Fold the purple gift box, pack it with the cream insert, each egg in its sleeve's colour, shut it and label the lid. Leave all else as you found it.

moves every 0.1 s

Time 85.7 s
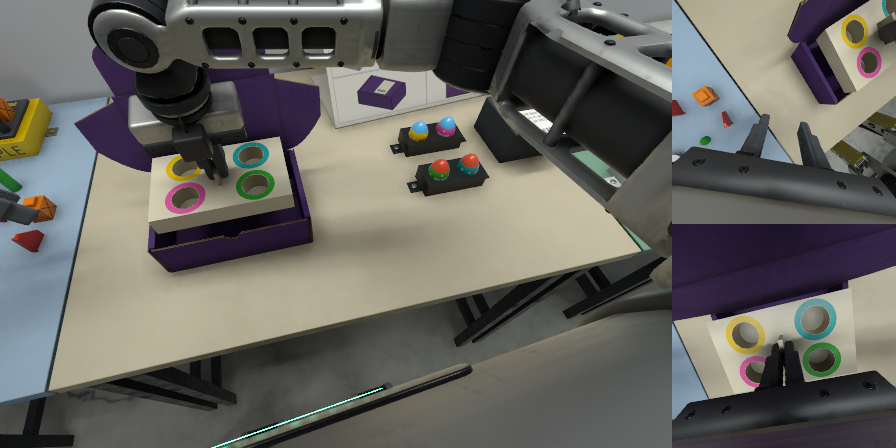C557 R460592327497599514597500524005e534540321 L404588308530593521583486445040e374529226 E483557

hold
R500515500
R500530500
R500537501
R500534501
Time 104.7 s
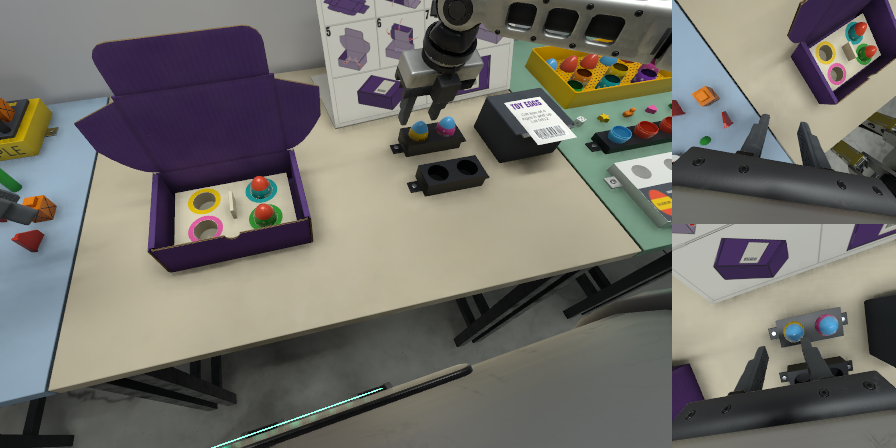C557 R539602370495598520597500524046e596539311 L404587308530593521583486445040e374529226 E483557

R507501508
hold
hold
hold
hold
R499500499
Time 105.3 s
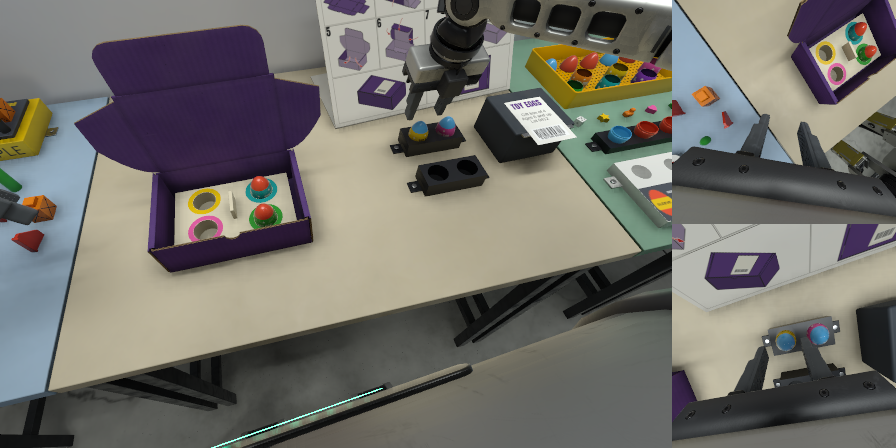C557 R541602372495598520597500524046e596539311 L404587308530593521583486445040e374529226 E483557

hold
hold
hold
R501518501
R502534501500500500497e495509502
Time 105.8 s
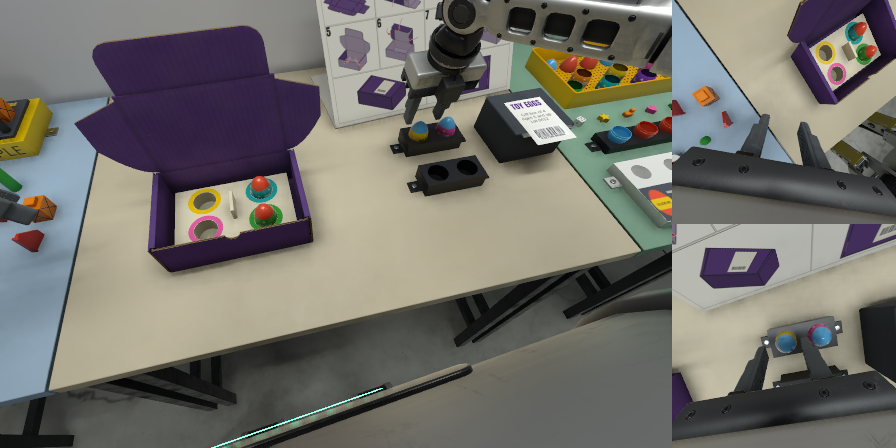C557 R541607372495598520597500524044e595540311 L404587308530593521583486445040e374529226 E483557

R501532501
R500516501
R500506500
hold
hold
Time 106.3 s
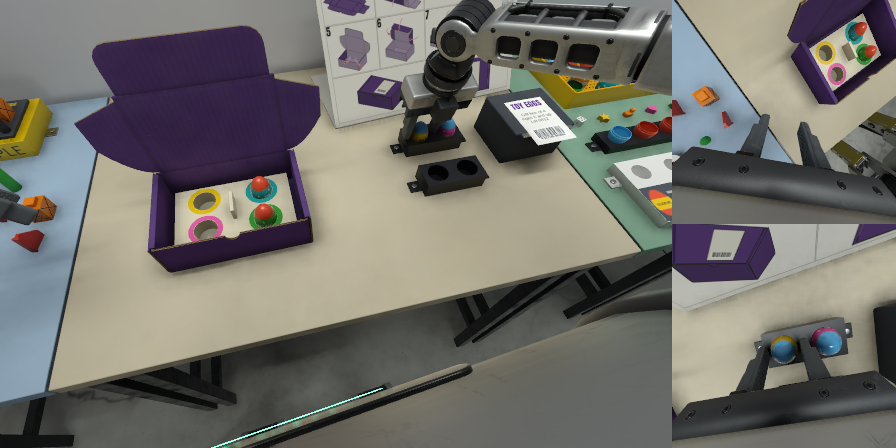C557 R541614372495598520597500524043e594543311 L404588308530593521583486445040e374529226 E483557

R500500500500500500497
hold
R500500500500500500497
hold
R500500500500500500497
hold
